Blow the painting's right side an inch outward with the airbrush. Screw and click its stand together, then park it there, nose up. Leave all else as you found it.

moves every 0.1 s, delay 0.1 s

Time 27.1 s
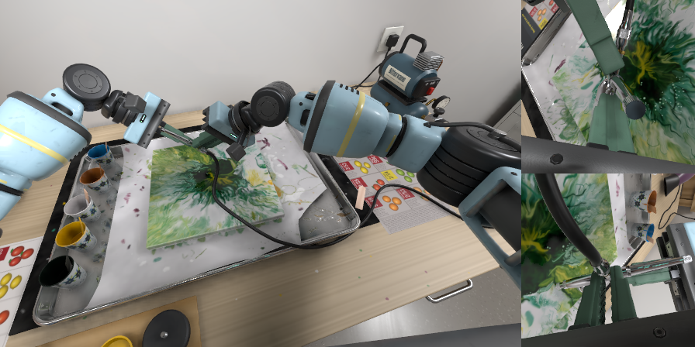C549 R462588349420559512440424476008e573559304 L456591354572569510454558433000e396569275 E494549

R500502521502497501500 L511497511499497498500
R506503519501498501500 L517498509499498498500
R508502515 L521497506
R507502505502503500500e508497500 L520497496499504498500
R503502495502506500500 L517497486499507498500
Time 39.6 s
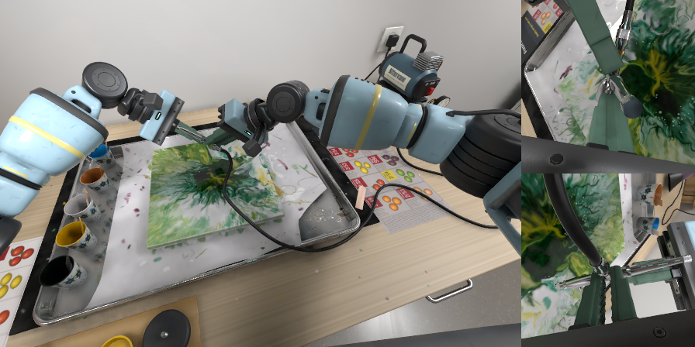C549 R470589351421559513439424476008e580553304 L463591356572569510453558433000e401569278 E494549

R494501515501498500500 L505497505499498498500
R494501514501498500500 L505497505499499498500e503495503
R494501514501498501500 L505497505499499498500
R493502513501498501500 L504498504499499498500
R490502510 L502498501499499498500
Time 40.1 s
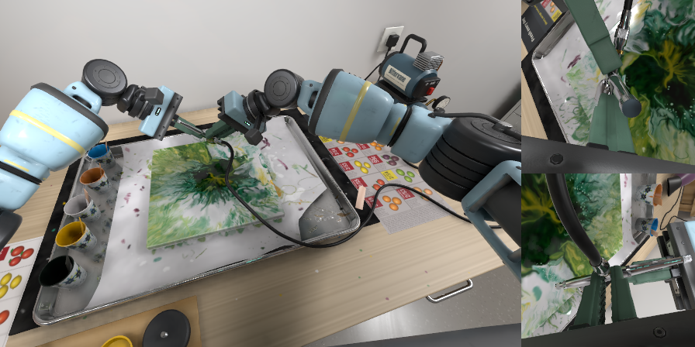C549 R469588357420559507441424472008e573556305 L462591361571569515458558430000e402566280 E494549

R488502506502500501500 L500497498
R490501503
L507497496
hold
hold
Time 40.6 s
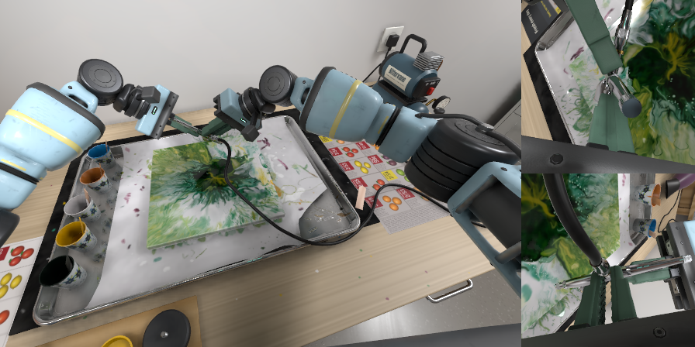C549 R466588358419559505442424470008e569557305 L459591362571569517460558429000e402566279 E494549

R492502500501502500500 L505497492500503498500
R490502496501503500500 L502497489500504498500
R490501494501504501500 L503497486499505498500
R493501494501505501500e505495500 L506497486499506498500
R496502493501505501500e508493500 L509497486499506498500
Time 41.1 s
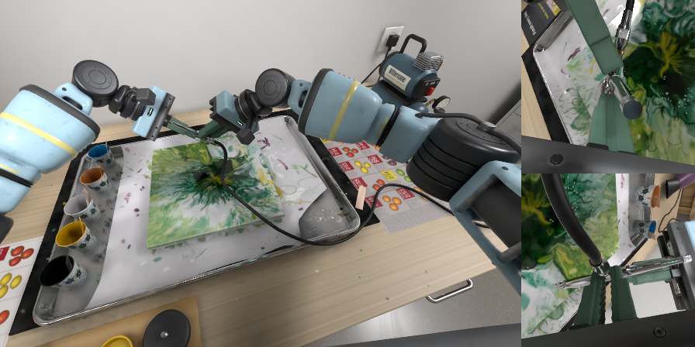C549 R464589356420559507441424471008e570556305 L457591360571569516459558430000e400567278 E494549

R498502493501505501500 L510497486499506498500
R499502494501505501500 L510498485499506498500
R499501494501505501500 L511498486499507498500
R500501494501505500500 L511497486499507498500
R500502494501505500500 L511497486499506498500
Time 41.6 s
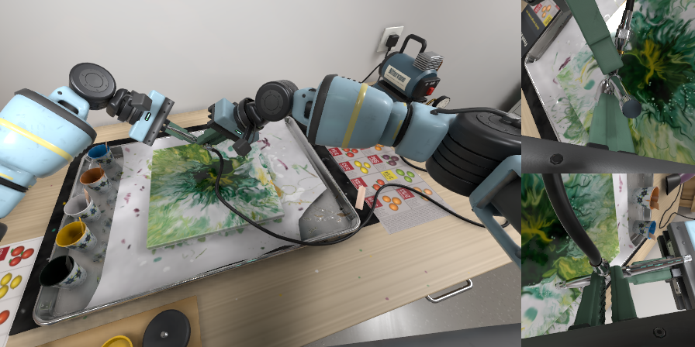C549 R465589350420559513440424475008e575553305 L458591355572569511454558433000e398568276 E494549

R500501495501505501500 L510498485499506498500
R500502494501505501500 L510498485498506498500
R500502494501505500500 L510498486498506498500
R500501495501505500500 L510498486499506498500
R500501495501505500500e503490500 L510498486499506498500
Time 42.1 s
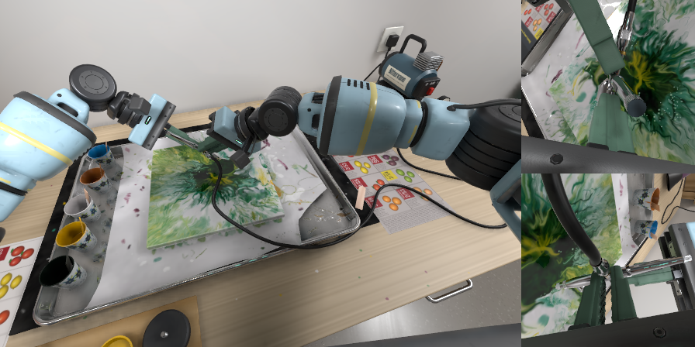C549 R466589345422559518438424480008e580549305 L460591350572569505450558436000e397569275 E494549

R501502495501505501500e503490500 L510498486499506498500
R501501495501505501500 L510498485499506499500
R501501495501505500500 L509498485499506499500
R501501495501505500500 L509498485499506498500
R501502496501505500500 L509498486498506498500
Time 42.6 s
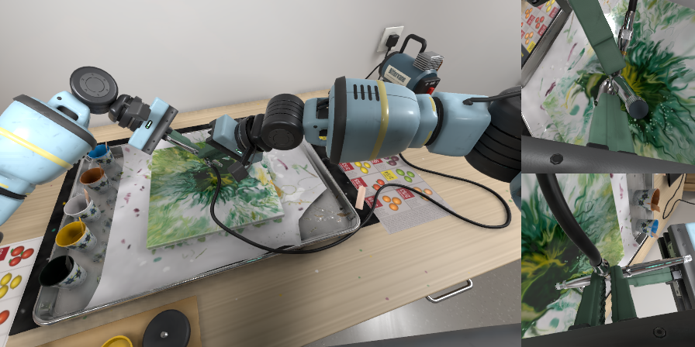C549 R467589339423559524437424484008e583544304 L462591345572569501445558440000e396570274 E494549

R502502496501505500500 L509498486498506499500
R502501495501505500500e503504499 L509498486499506499500
R502501495501505500500e503504499 L509499485499506498500
R501501495500505500500e502506499 L508499486499506498500
R502501496500505500500e502507499 L508498486499506499500
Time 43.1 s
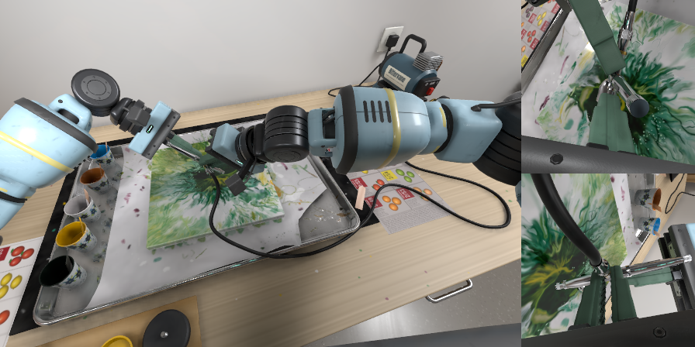C549 R469589334425559529436424488008e585546304 L464591340573569495441558444000e395571273 E494549

R502501496501505501500e502508499 L509498486499506499500
R502501496501505501500 L509499486498506499500
R502501496501505500500 L508499486498506499500
R502502496501505500500 L507499486499505499500
R501502496501505500500 L506499486499505498500
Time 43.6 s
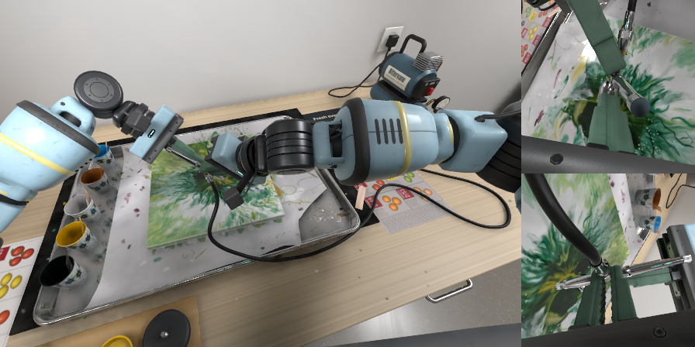C549 R471589329427559534436424493008e587549303 L466591335572569489437558449000e395572273 E494549

R496501500 L501498489
R491501504501501500500 L496498494499502499500
R488501508501500500500 L493499497499500499500
R489501510501499500500 L492499499498499499500
R490501512501499500500 L494499500498499499500
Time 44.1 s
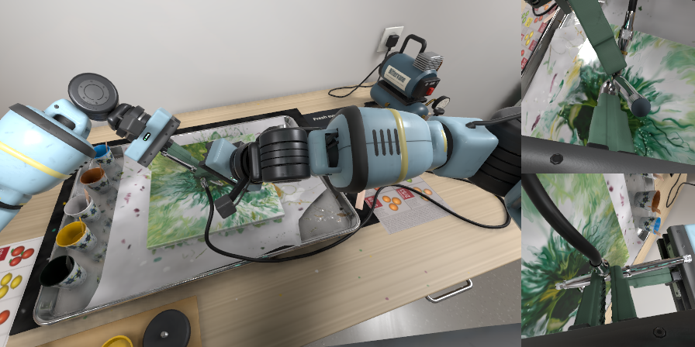C549 R468589327427559535435424494008e585551304 L464591333572569489436558450000e393572271 E494549

R492502513501498500500 L496498502499499499500
R493502514501498499500e491491503 L498498504499498499500
R495502515501498499500 L499498505499498498500
R495501516501498500500 L500498505499498498500
R496501516501498501500 L501498505499498499500
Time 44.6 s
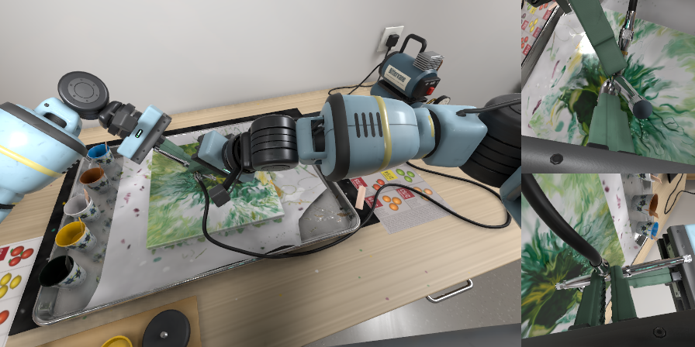C549 R464589330426559531435424490008e581547305 L460591337572569493439558446000e392572271 E494549

R496501516501498500500 L501498505499498499500
R496502516501498500500 L501499504499498499500e501496502
R496502516501498500500 L501499504499498498500
R496501516501498500500 L502498505499498498500
R496502516501497500500 L502499505498498499500
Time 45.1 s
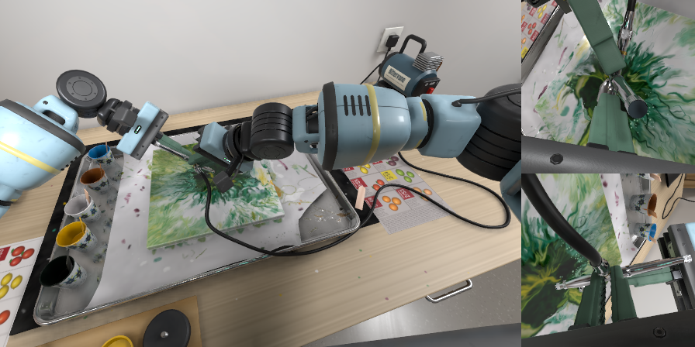C549 R463589336423559526437424486008e579544305 L458591342573569498444559442000e392571272 E494549

R496501516502497500500 L502498505498498499500
R495501516502498500500 L502498505499499498500
R495501515501498500500e489500502 L503497505499499498500
R495501515501498500500 L503498505499498498500
R495500516501498501500 L503498505499498498500
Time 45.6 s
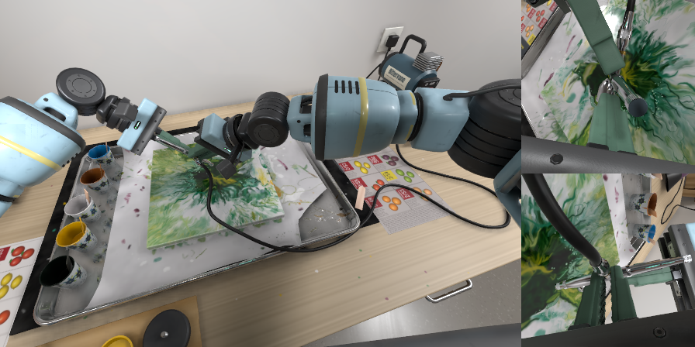C549 R461589341422559520437424481008e576543306 L456591347573569503447558438000e394570273 E494549

R495501516501498501500 L503498505499498498500
R495502515501498500500 L503498505499498499500
R494501515502498500500 L503498505499499499500
R494501515501498501500 L503498505499499498500
R494501515501498501500 L504497505499498498500
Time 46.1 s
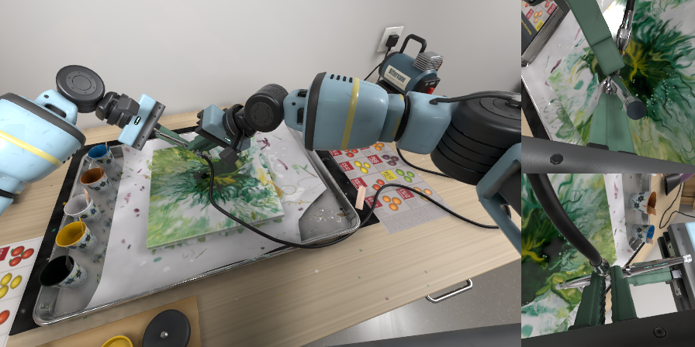C549 R460589347421560515439424477008e573548306 L454591352572569508452558434000e395569274 E494549

R495501513501498501500 L503497505499498498500
R496500507 L499499506
R499500500 L495502507
R499499498 L496502504
hold
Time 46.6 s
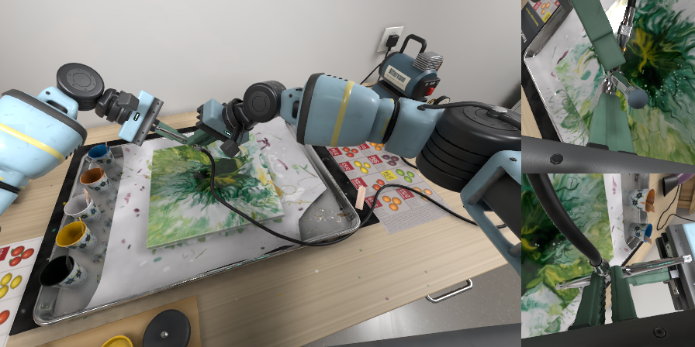C549 R459589350420559512440424475008e570551306 L452592356573568510455558433000e397568276 E494549

R500499499500499500500
L500500500
hold
R502499500 L498498501
R510489499e511489500 L486492504
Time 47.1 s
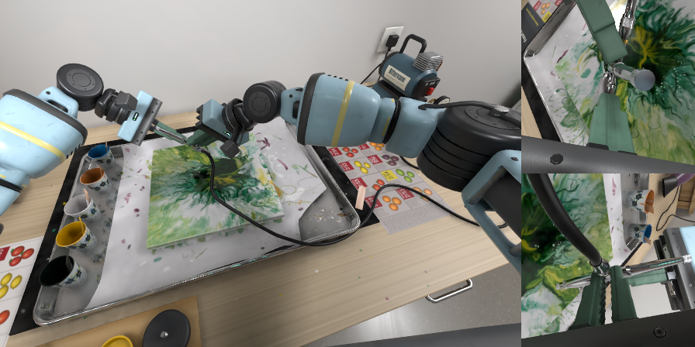C549 R459588350420559512440424474008e570551306 L451592356573568510455558433000e397568276 E494549

R519478499501500500500 L473486506501501500514
R526474499507497500500 L472485505507505502500
R527477498514494501500 L479489502513510504532
R526483499520491501500 L489493498519515505500
R524488499525489501500 L498497495523518506526e488500492
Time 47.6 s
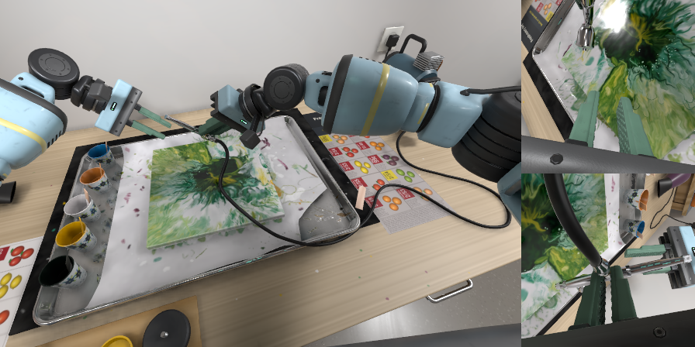C549 R469578349419557515442427464008e582545305 L441586358572569511448563442028e395563276 E494549

R523491499528488501500 L502500494524520507500
R523490500529488500500 L502500494525520508517
R524491500529489499500e527503489 L502499494525521508500
R524490500529490499500 L502499493524521508504
R523490499529491499500 L502499493523521508500
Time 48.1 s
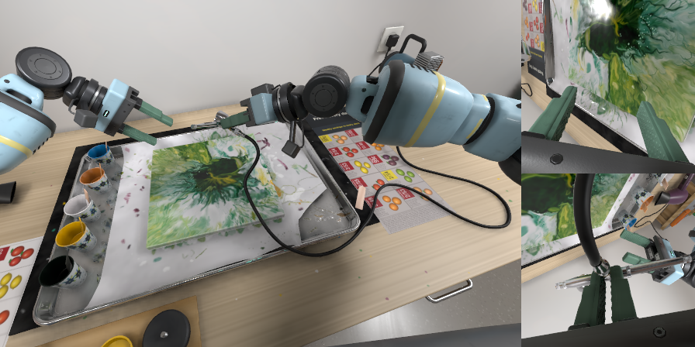C549 R482573349415546525454457422008e597548300 L440585355567572517427568497066e390565272 E494549

R523491499529491498500 L502500494523521509500
R524491500530492497500 L502499494523521509500
R524490500530493497500e522503486 L502499494523521510500
R523490499530494497500e522502485 L502499494523522510500
R524490499530495496500e521503484 L502499494522522510500
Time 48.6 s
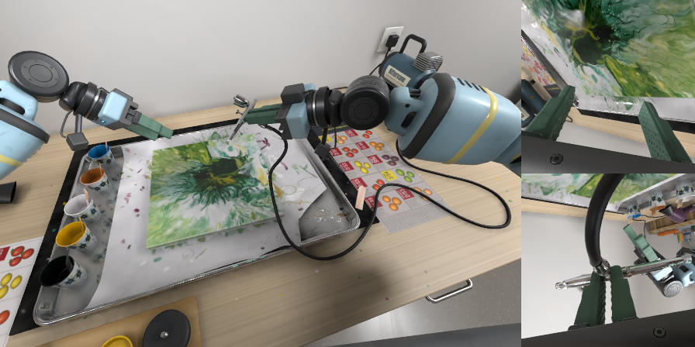C549 R495568349412534534467509406008e611551292 L442585352562575524427544552070e386567268 E494549

R524490500530495495500e521504483 L501499494522522511500
R524490500531496495500 L502499493521522512500
R524491500531497494500 L502500493521522512500
R524490500530498494500 L502499494521522512500
R524490500530499493500 L502499494520522513500
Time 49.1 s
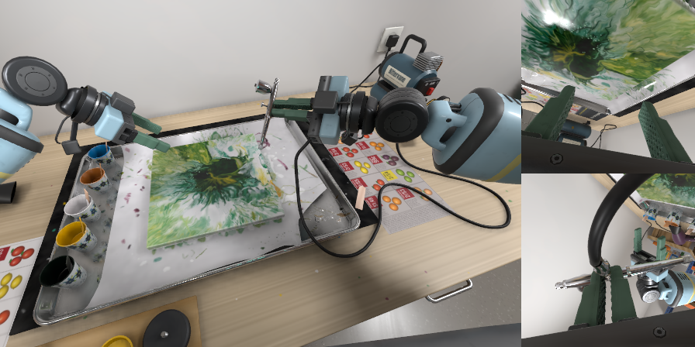C549 R509563349412520542478562424008e622553283 L443585348557577530452501588070e383568264 E494549

R524490499530499493500 L502499494520522513500
R524490499530500492500 L502499494519523513500
R524490499530501492500 L502499493519523514500
R522491500528502493500 L502499493519523515500e493495495
R520492500525502493500 L501499494519522515500
